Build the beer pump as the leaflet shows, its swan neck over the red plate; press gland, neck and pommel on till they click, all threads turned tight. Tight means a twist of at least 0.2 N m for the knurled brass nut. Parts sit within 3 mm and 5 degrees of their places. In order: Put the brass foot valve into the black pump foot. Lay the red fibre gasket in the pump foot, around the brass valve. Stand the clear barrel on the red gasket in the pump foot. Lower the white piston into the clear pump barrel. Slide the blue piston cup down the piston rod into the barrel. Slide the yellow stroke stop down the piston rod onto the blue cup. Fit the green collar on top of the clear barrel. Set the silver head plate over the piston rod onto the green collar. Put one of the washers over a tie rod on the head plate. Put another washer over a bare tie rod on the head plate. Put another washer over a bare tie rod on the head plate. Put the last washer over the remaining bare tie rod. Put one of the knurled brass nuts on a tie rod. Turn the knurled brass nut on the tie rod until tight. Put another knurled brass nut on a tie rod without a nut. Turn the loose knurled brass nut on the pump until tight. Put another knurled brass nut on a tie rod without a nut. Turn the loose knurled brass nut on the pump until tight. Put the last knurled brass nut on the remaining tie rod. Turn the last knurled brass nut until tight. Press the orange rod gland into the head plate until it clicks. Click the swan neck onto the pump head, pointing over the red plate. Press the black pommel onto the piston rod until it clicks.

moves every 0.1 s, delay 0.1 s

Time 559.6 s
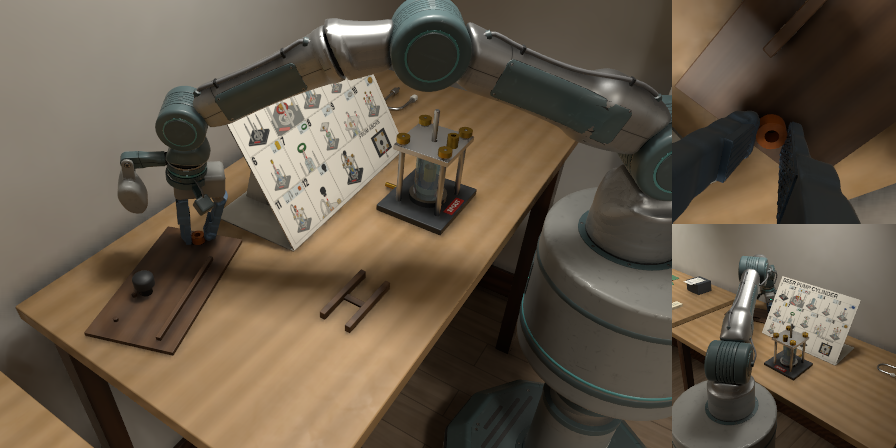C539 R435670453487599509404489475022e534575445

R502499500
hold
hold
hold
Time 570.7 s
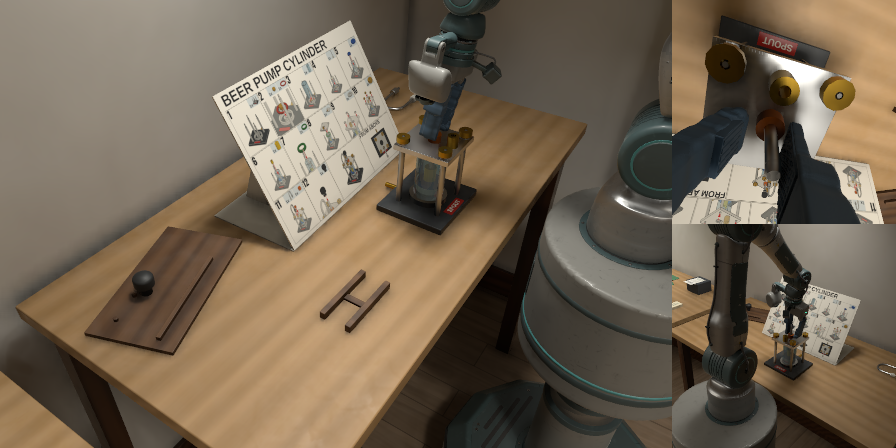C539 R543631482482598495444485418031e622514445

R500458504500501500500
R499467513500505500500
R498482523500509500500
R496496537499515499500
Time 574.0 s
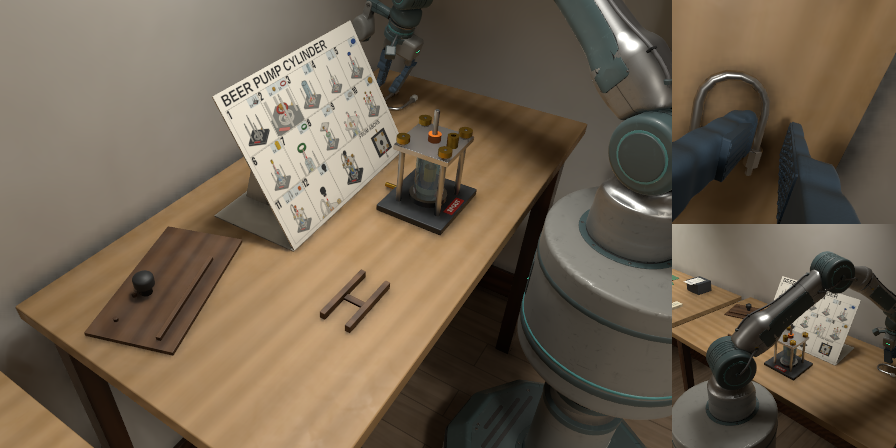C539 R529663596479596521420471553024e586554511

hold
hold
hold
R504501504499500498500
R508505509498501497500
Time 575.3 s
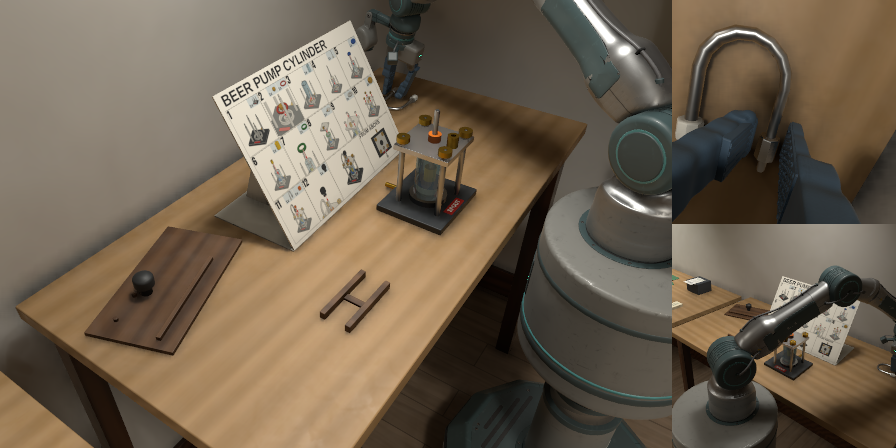C539 R534673603487598516418480554019e585565519

R501498498504500506500
hold
hold
hold
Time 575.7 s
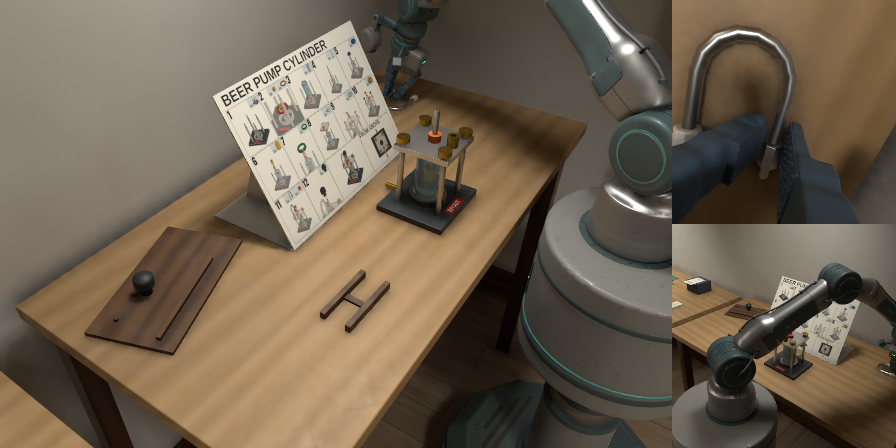C539 R535673603480596520420473553016e586562518

hold
R500487497
R500474494499500502500
R501466481495500504500
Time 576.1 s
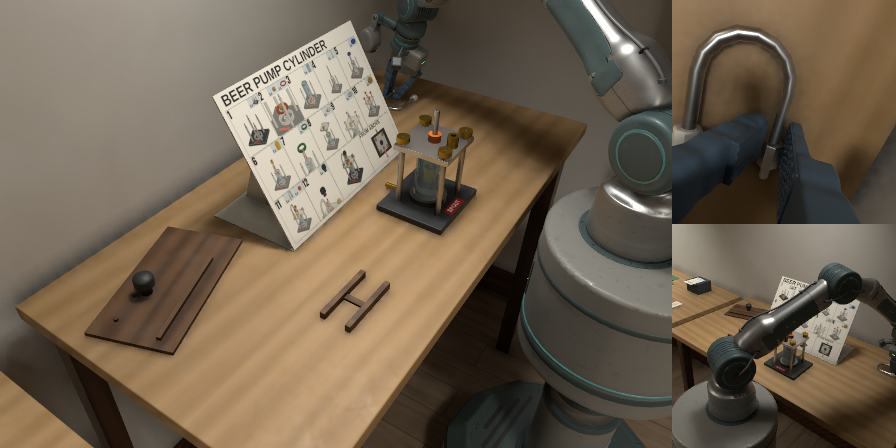C539 R535670603480596520420472553016e587559516

R504469467491500507500
R505471455488500510500
R506473447484501512500
R505474444483500513500
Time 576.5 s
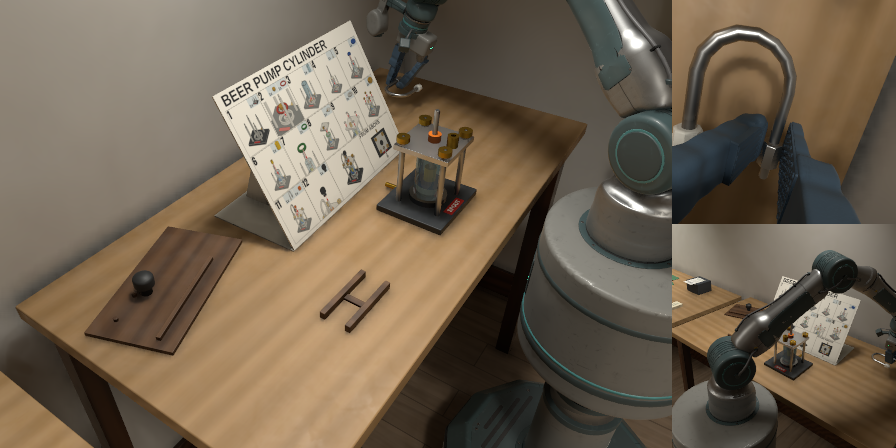C539 R536658589469595508424471557016e594547509

R505474443482500513500
R505474443482500513500
R505474443482500513500
R506474444482500513500
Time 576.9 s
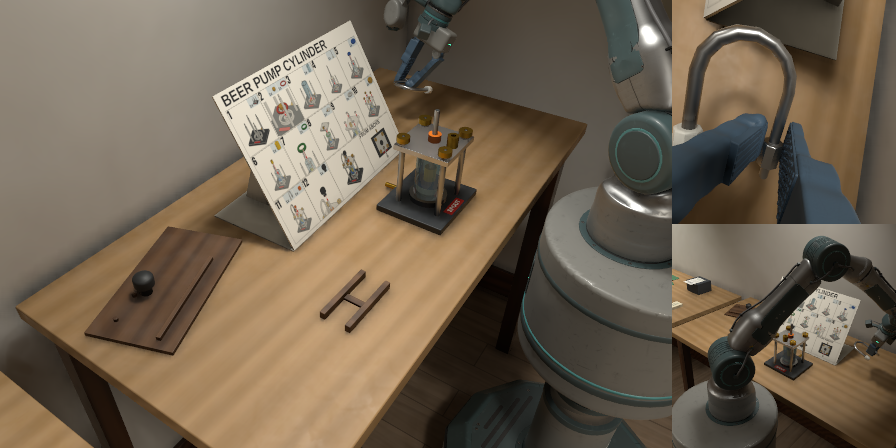C539 R538648566453587486429472565016e602537501

R506473443482499513500
R506473443482499512500
R506472443482499512500
R506472444482499512500
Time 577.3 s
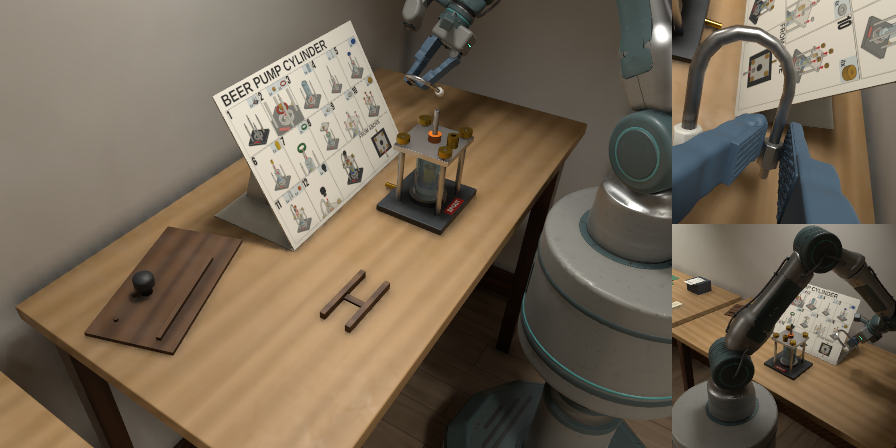C539 R541637543439571467434477572016e608531494

R507472444482499512500
R507472444482498512500
R507472444482498512500
R507472445482498512500
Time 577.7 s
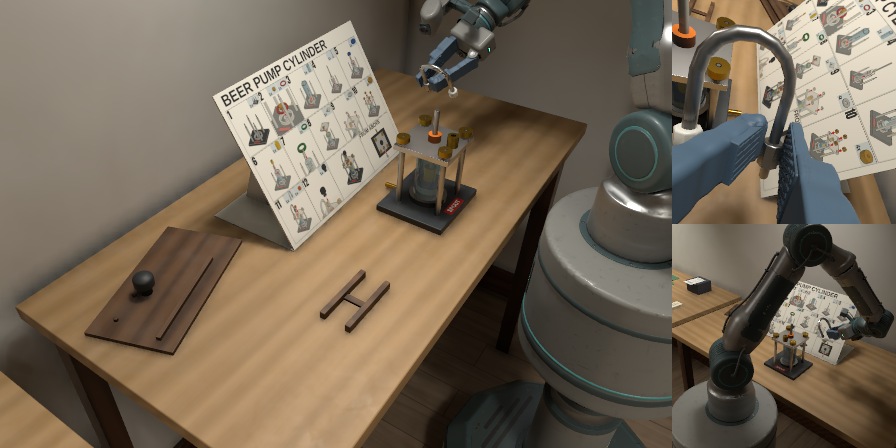C539 R544626520429550451437484576016e612526487

R507472445482498512500
R507473444482498512500
R507475444482498512500
R508487447482497512500
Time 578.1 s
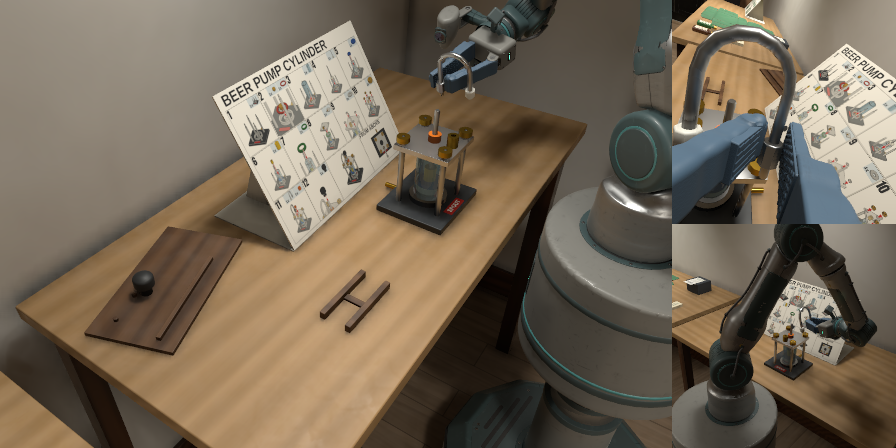C539 R546616500424528442438492578016e614524483

R507501452484497511500
R505513465488498508500
R504518477492498505500
R503513488
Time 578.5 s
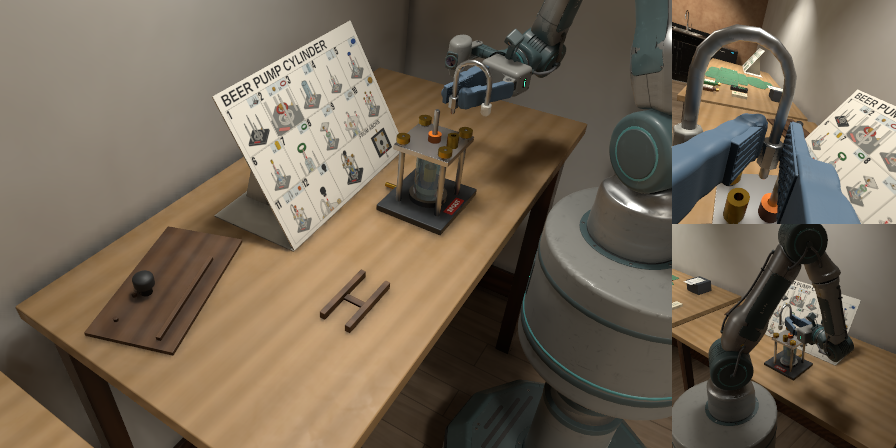C539 R549617481423501436436500577016e610529491

hold
hold
hold
R500500499
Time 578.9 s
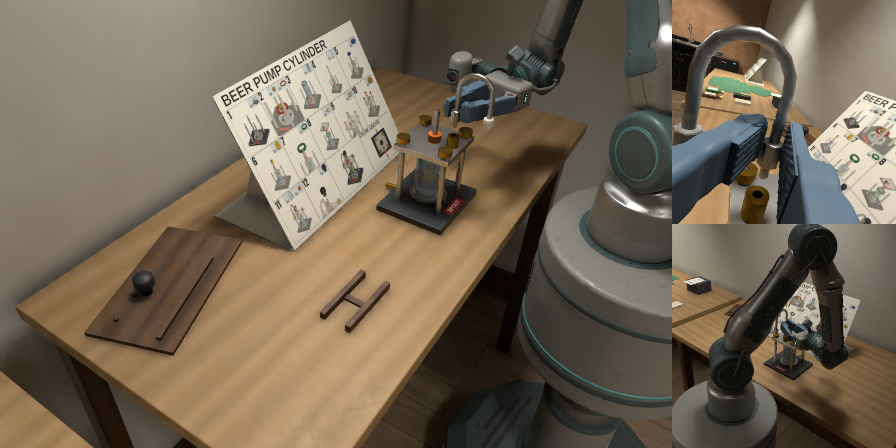C539 R550619479424499436436500576016e609530493

R500502499
R500504499
R501504499
R501504499501500499500
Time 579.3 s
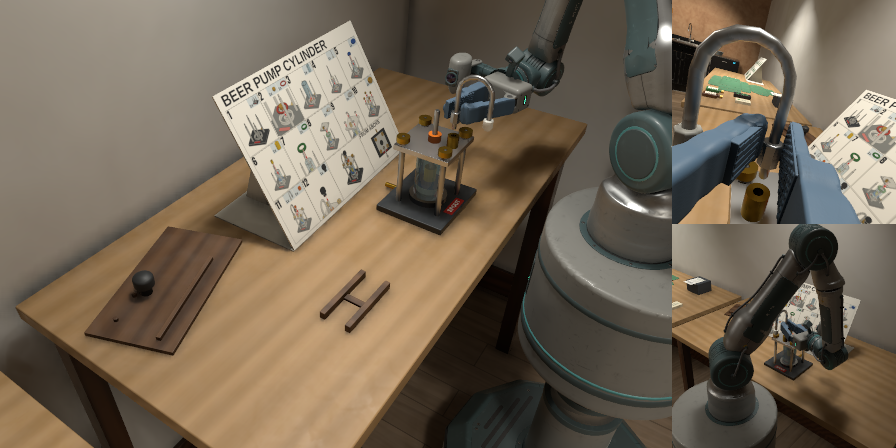C539 R550620479424499436436500576016e609531495

R501504498
R500504498
R500504499
R500504499
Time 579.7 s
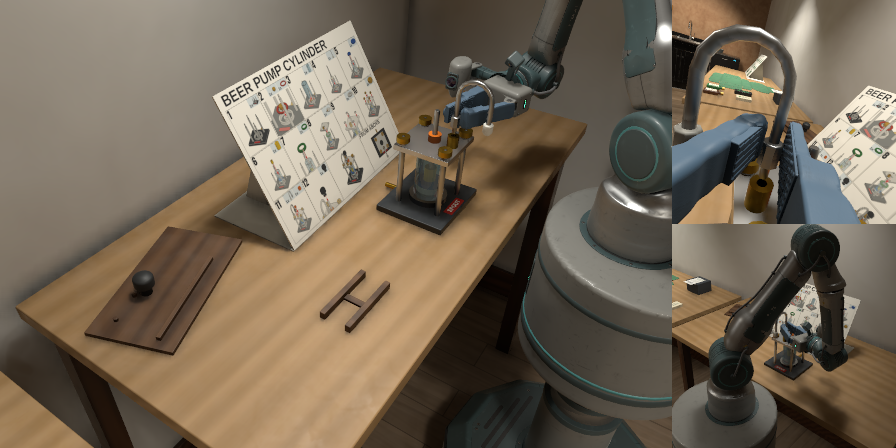C539 R550623479424501436436500576016e608532496

R501504499
R501504498
R500504499
R500503499
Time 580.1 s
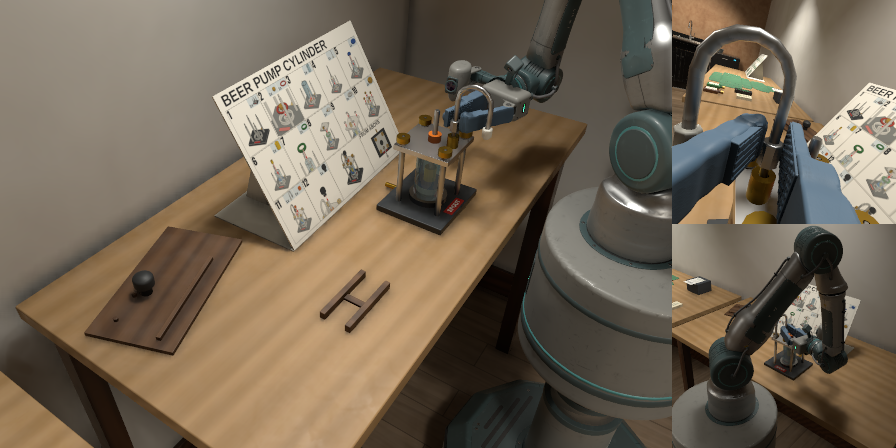C539 R550625479424500436436500576016e608533498

R500502499
hold
hold
hold
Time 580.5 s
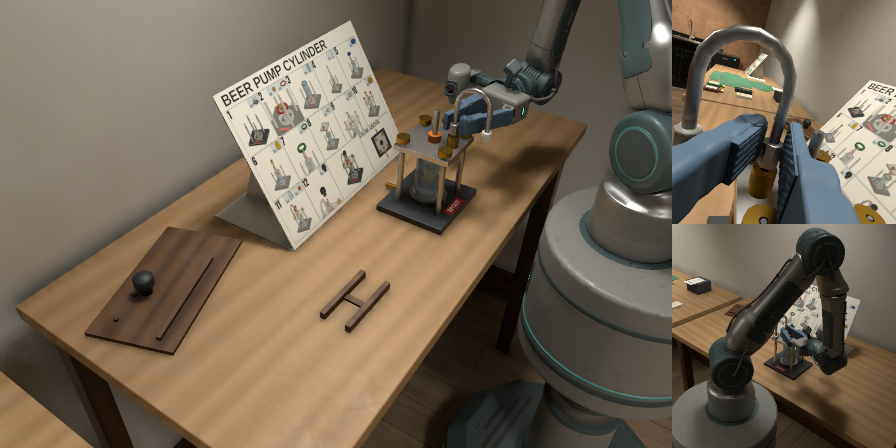C539 R550626479424501436436500576016e607534499

R500500498
R500502498501500500500
R500502499
R501502499
R500502498
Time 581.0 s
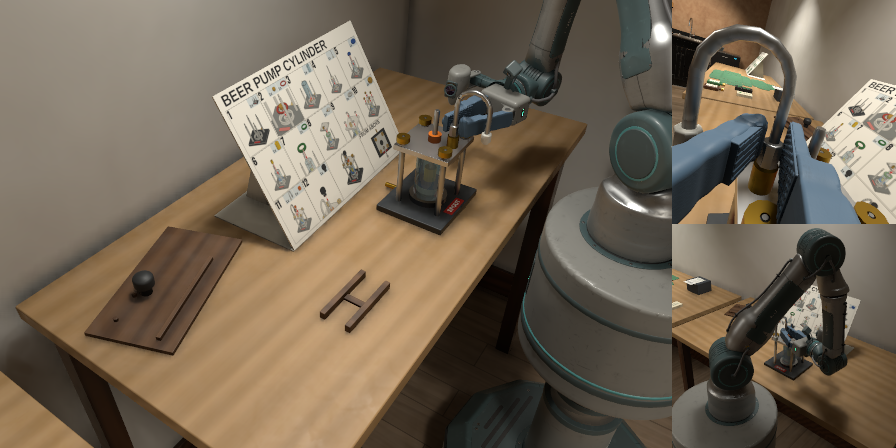C539 R550627479424501436436500576016e607534499

R500502498
R500503498
R500505498
hold
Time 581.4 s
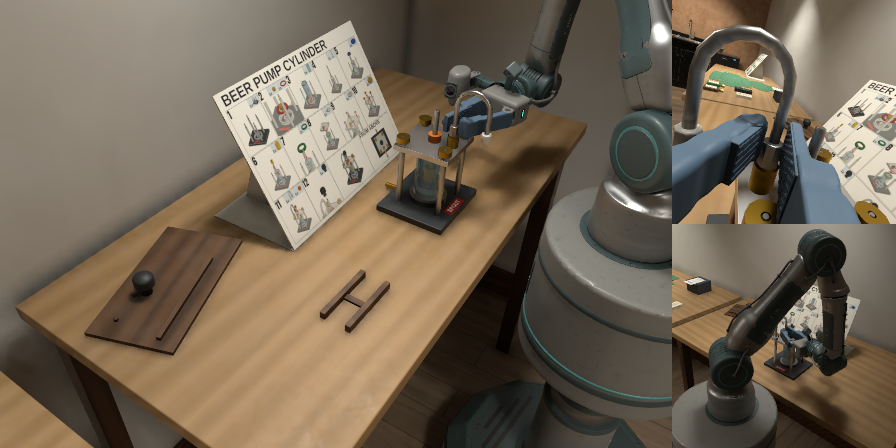C539 R550627479423500436436500577016e607535500

R500506498
R500506498
hold
hold
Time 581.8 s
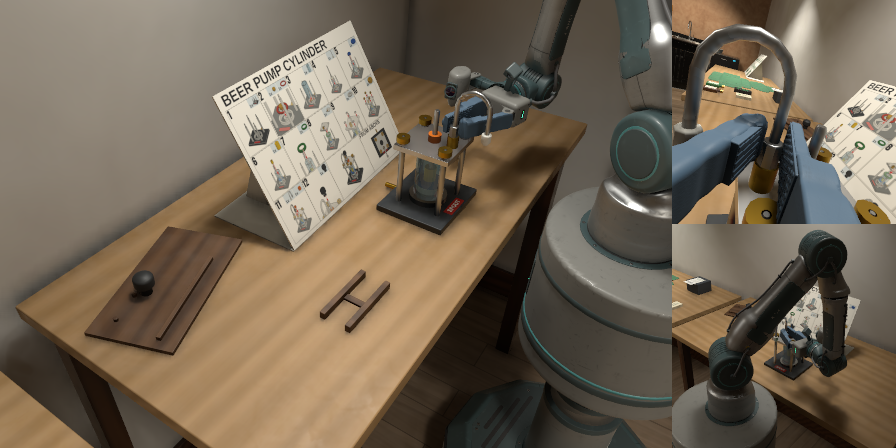C539 R550627479423499436436500577016e607536501

R500504498
R500502498
R500501498
R500499498
hold
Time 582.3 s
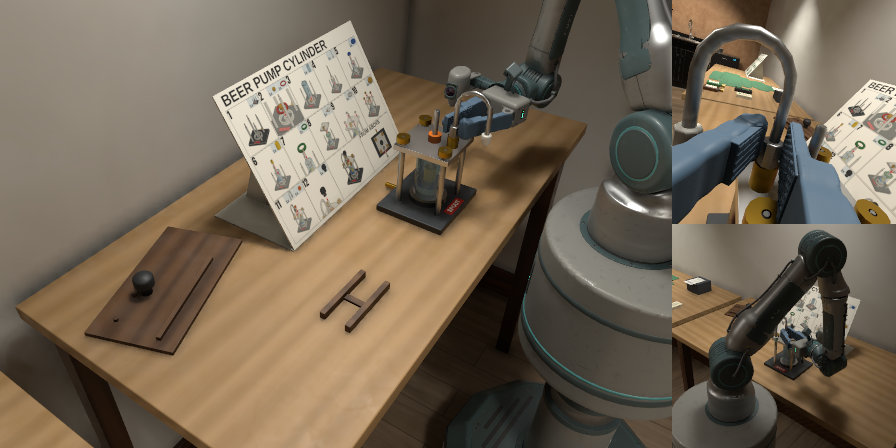C539 R550627479424500436436500576016e607535500

hold
R500498498
hold
hold
R500499498
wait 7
R500499499500500500510
R500499499500500500507
hold
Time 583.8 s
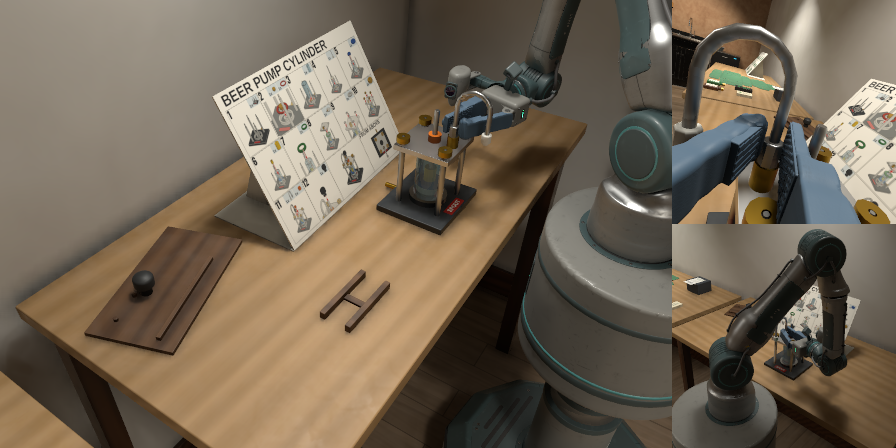C539 R550627479423501436436499577016e607535500

hold
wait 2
R501498500
R508498506
R516499512
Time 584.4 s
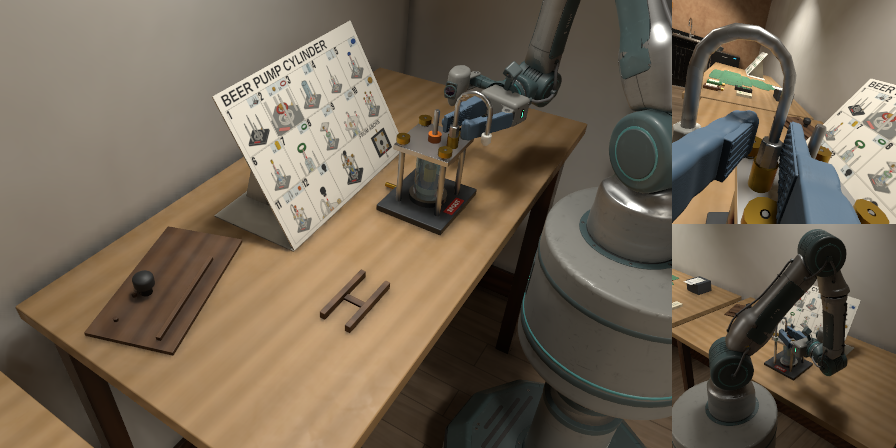C539 R550627480424501436436500576023e608535500

R519499515
R516499513
R509499506
hold
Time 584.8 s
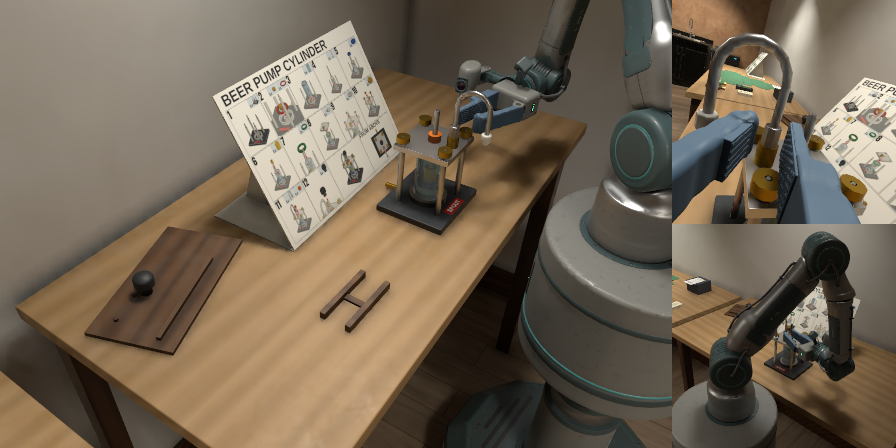C539 R557627486423501436436500577023e613535502

hold
hold
R499487499500500499500
R498473498
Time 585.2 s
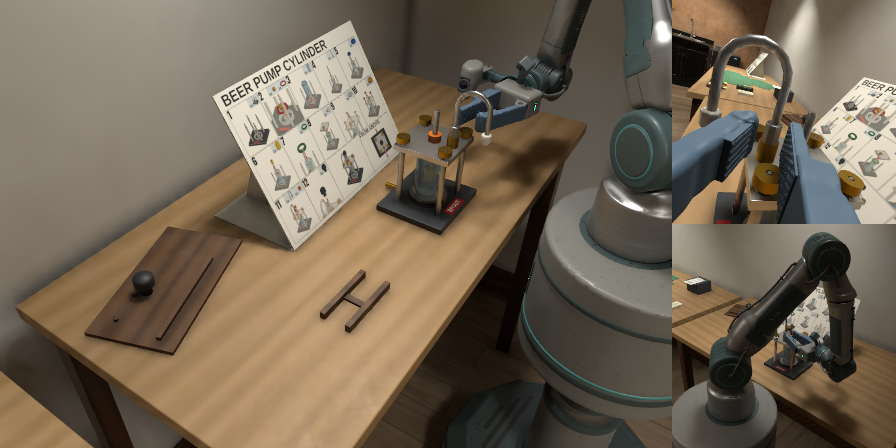C539 R557627486424501436436500576023e613534501

R496459496501500499500
R494451495501500499500
R492449495501500498500
R490455494501500498500
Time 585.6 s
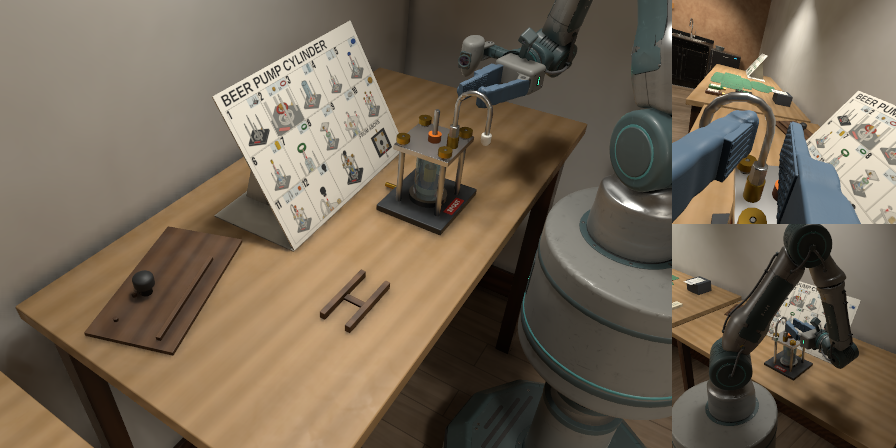C539 R555609485424504436436500576023e617522481

R482470491502500496500
R472485487503501493500
R461497482504502490500
R454504478505502488503
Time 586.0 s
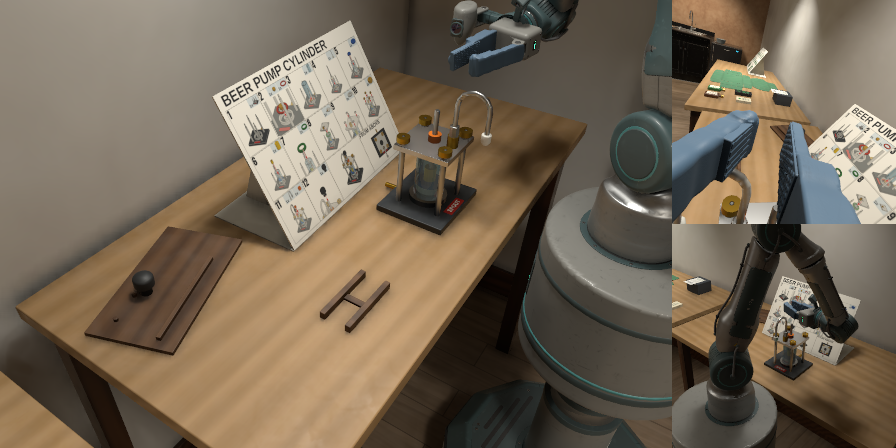C539 R546599481424513436436503577023e617517465

R450507476506502487500
R450508476506502487505
R451508476506503487500
R451508477506504487500
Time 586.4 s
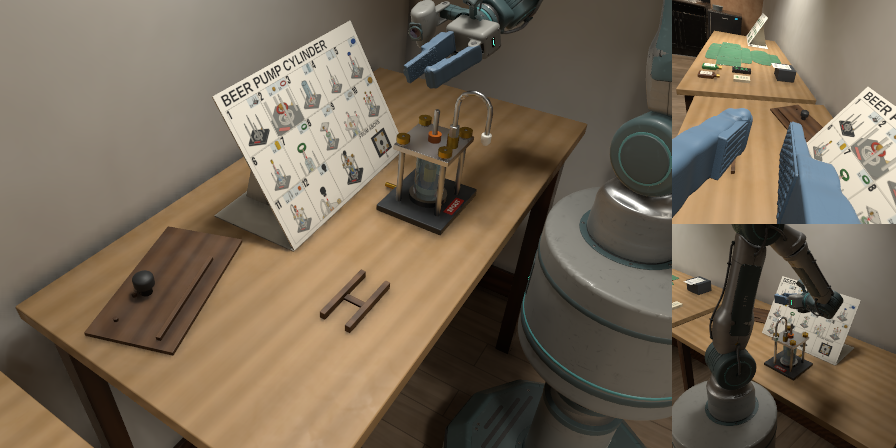C539 R525602471427531439438508578028e615516456

R451507477507504487500
R451507478507503487504
R451507478507503488500
R450508478507504488503
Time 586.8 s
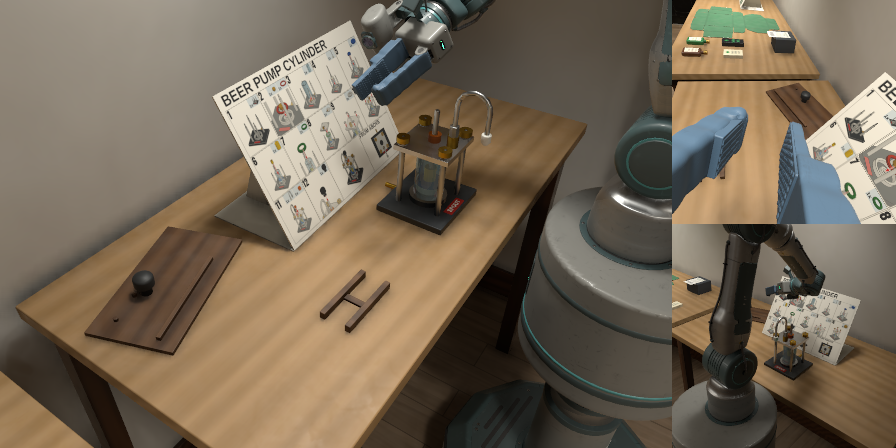C539 R505605462432550446444512582032e609516453

R451508477507505488500
R451507477507505488500
R451507478507504488500
R451507478507504488504
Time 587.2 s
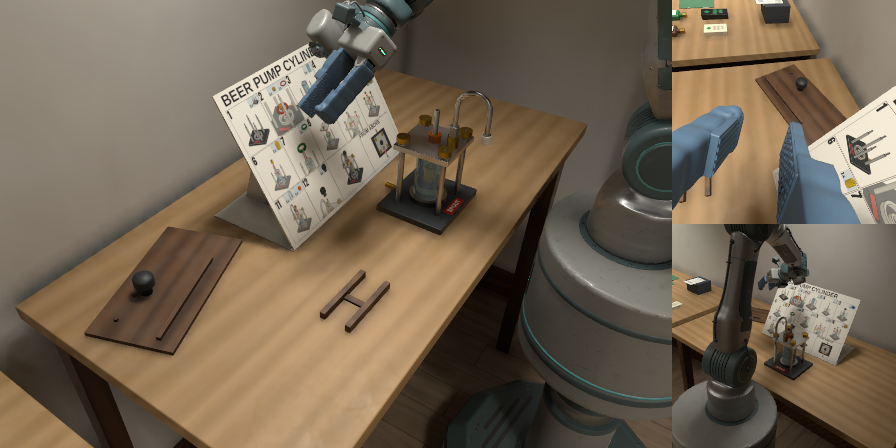C539 R484608452440566455451514586035e598519452

R451507478508505488500
R451507478508505488500
R451508478508505489500
R451510479507505489500
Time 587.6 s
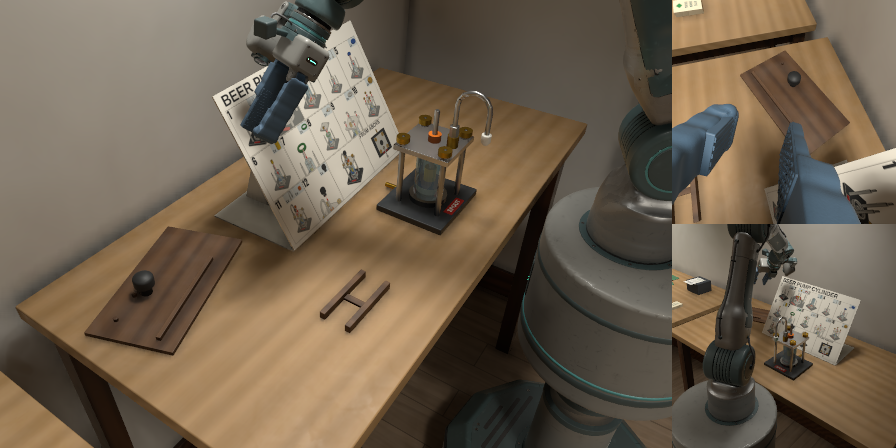C539 R463611443451581467459512590039e579526449

R452510479507505490500
R454511480508505490503
R458515480507505491500
R462521482506504492500
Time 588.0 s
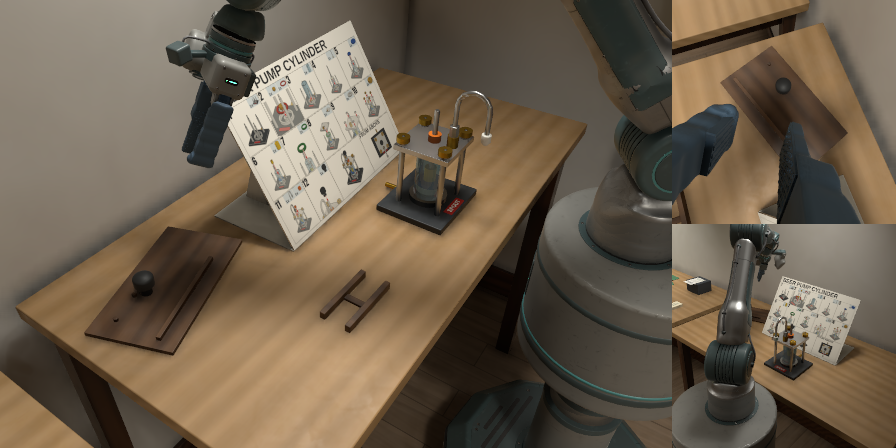C539 R443616434463591479467508594040e557541443

R470532487505503494500
R477543490504503496500
R482549491503503497500
R483550491503502497500
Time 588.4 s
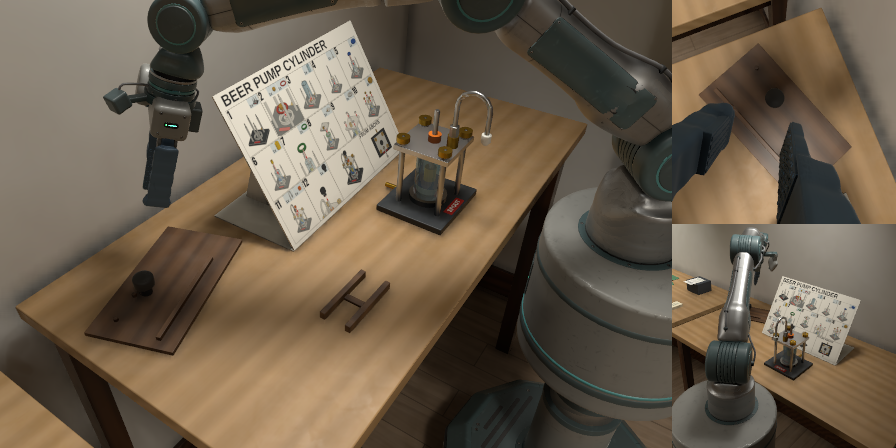C539 R430632428471595488472504596042e542560439

R483549492503502497500
R484547493503502497500
R487538494503502497500
R491527495
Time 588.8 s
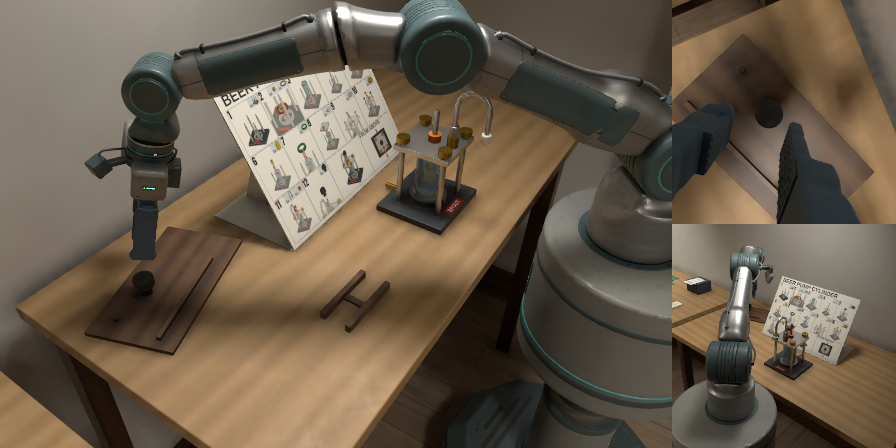C539 R423653425476597493475501597042e532581435

R496513497
hold
R502498501500500500500
hold
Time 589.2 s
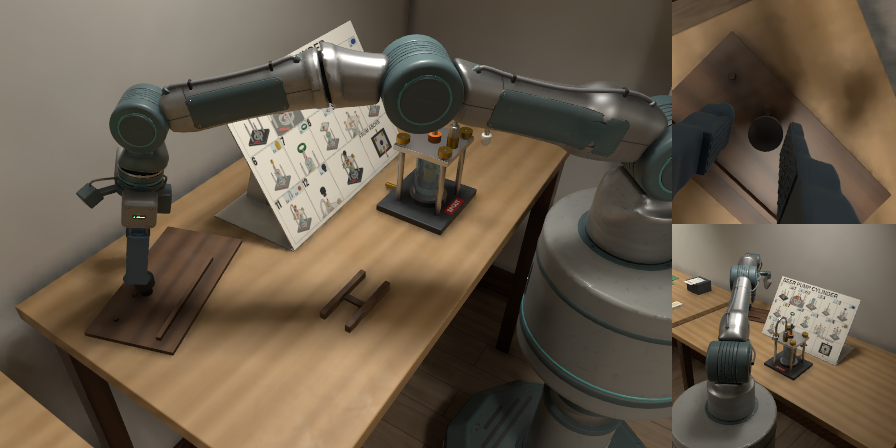C539 R420658424477597494476500597042e530586434

hold
R504504501
R506510503
R505515503
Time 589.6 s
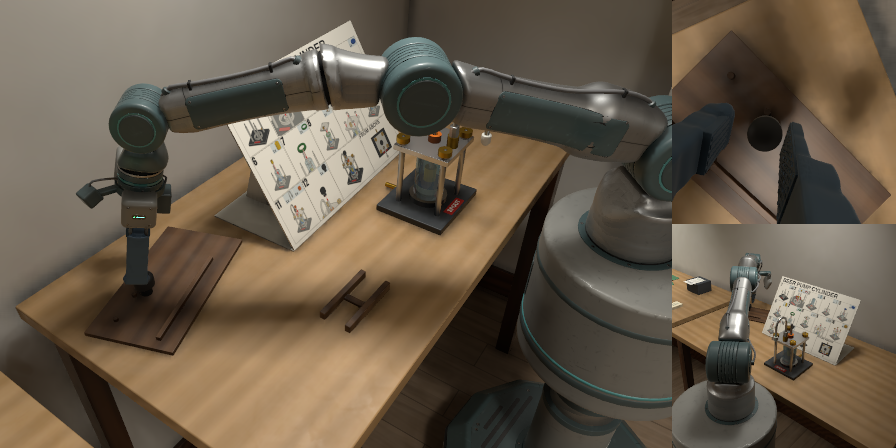C539 R421660424478597494476500597042e530586435

R503517501
R502517500
R502513500
R502506500
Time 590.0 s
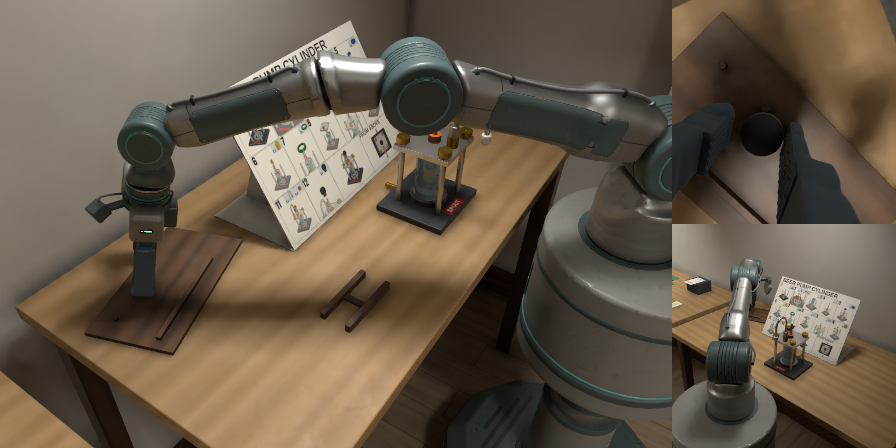C539 R421667425478597494476500597042e529588435

hold
hold
R502498500500500501480
hold
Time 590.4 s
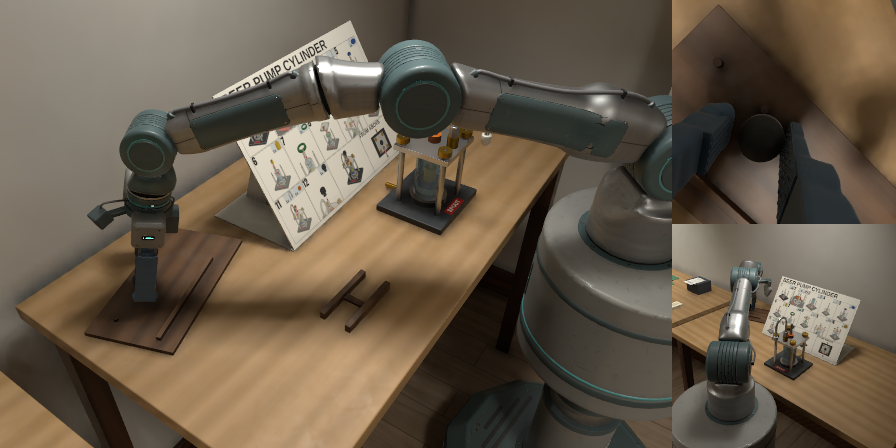C539 R421669425477597494476500597042e530587435

hold
hold
hold
hold
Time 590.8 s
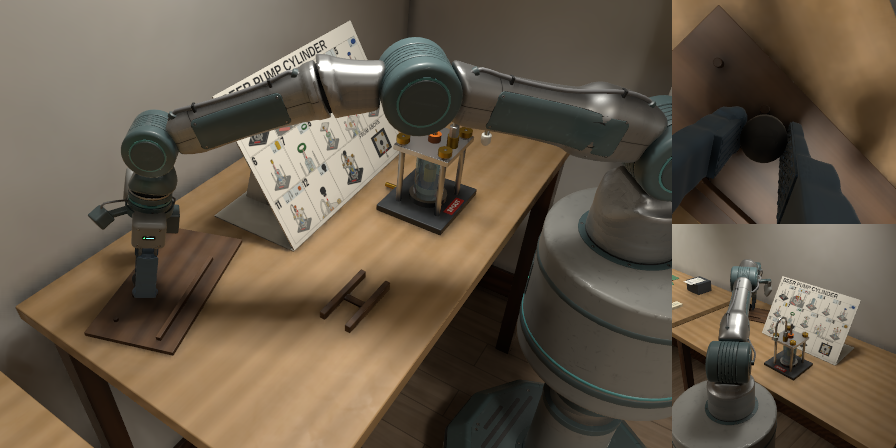C539 R421669425477597494476500597031e530587435

hold
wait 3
R503497501
R504497501
hold
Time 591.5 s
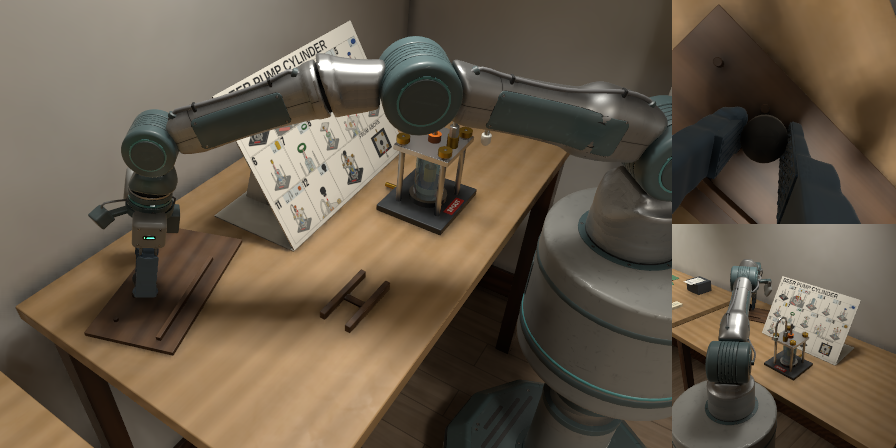C539 R422668425477597494476500597031e530586435

hold
hold
R505486502
R508472503
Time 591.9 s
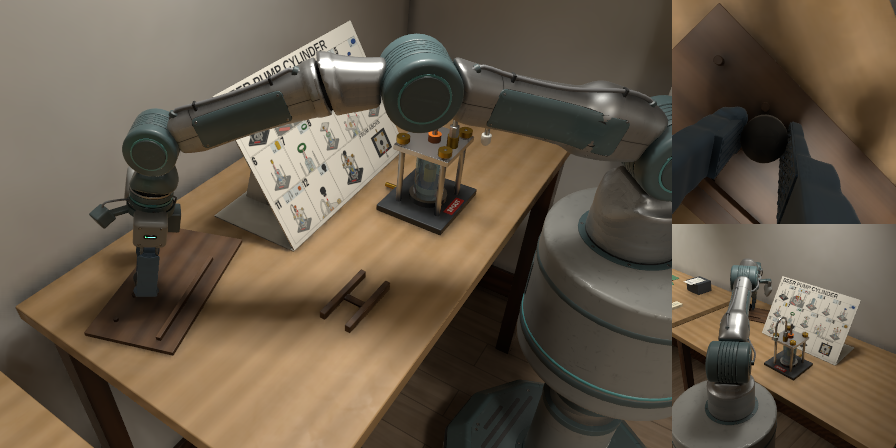C539 R422667425477597494476500597031e530584435

R512456505
R516451506
R518446508
R519445508
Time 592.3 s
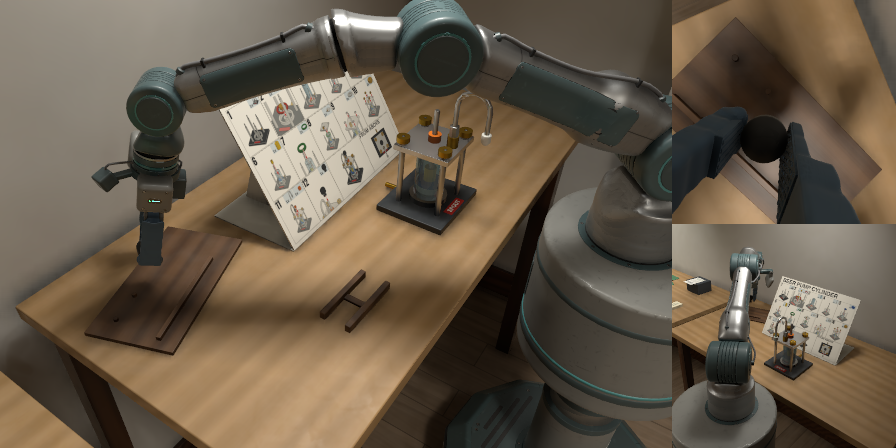C539 R427648428476597494476500597031e537569437

R519444508
R519446508
R521452510
R525461512
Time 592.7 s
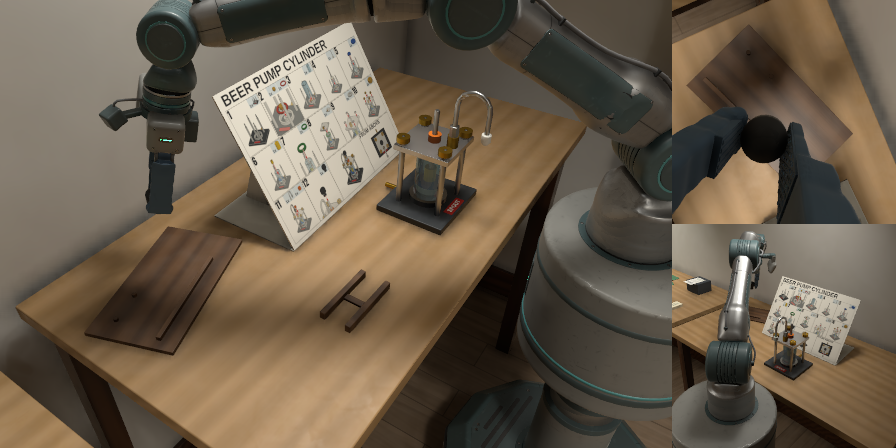C539 R435626431476597494475500597031e545555439

R535474516
R545486520
R551493523
R552494524
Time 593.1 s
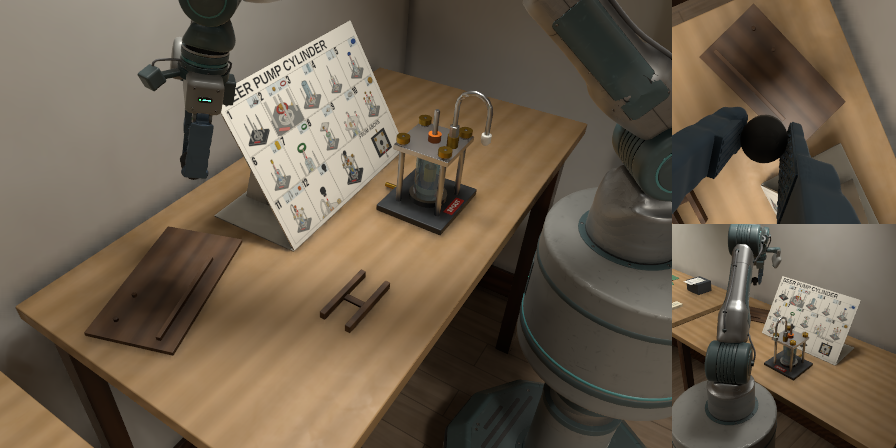C539 R452619439476597494476500597031e561538442

R552495524
R553495525
R553495525501501499500
R553495524501503499500
